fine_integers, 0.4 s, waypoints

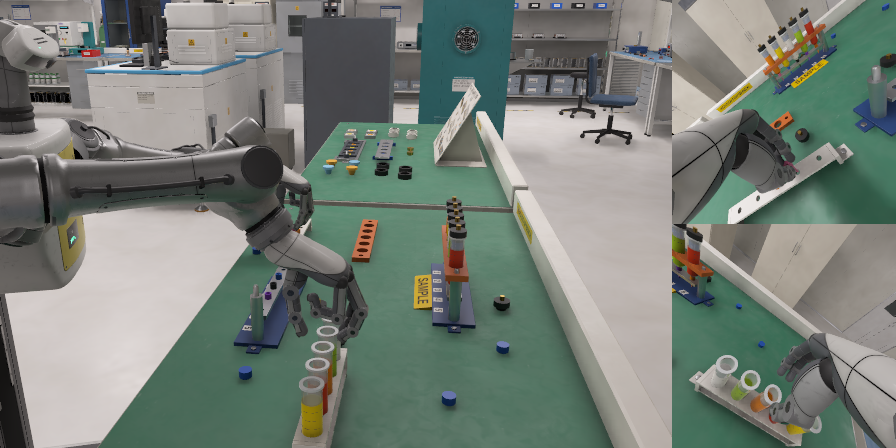R 536 -500 151, 0 0 -100, 94 -34 0, 41, tips 14 22 134, 26 79 135, 6 79 135, -11 44 71. L 587 154 77, 1 0 -100, -94 34 -1, 4, tips 17 -39 134, 26 -59 135, 6 -59 135, -11 -44 65. Base. Camera 397 -1249 567, 19 92 -33, 98 -21 0
53571,-50021,15123,25673,18091,31,4081,1395,2236,13393,2566,7931,13514,640,7943,13529,-1085,4356,7143,58737,15375,7738,-18016,25684,-56,384,1668,-3908,13387,2562,-5874,13503,638,-5948,13509,-1112,-4392,6480,0,0,0

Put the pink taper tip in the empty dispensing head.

53565,-50061,15109,25674,18092,35,4096,1379,2235,13390,2566,7936,13511,639,7959,13534,-1081,4300,7083,57586,10575,14748,-16164,26862,-30,0,1669,-4713,13184,2462,-5474,13403,626,-5571,13332,-1112,-4492,6180,1,1,-1
